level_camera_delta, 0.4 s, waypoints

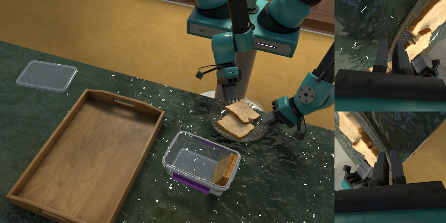R 235 889 839, 14 68 -72, -15 73 67, 9. L 350 890 726, -65 76 7, -75 -65 12, 12. Camera 1687, 1 76 65, 100 -1 0

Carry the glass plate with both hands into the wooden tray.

R477423498501499502491 L479422494497500498488
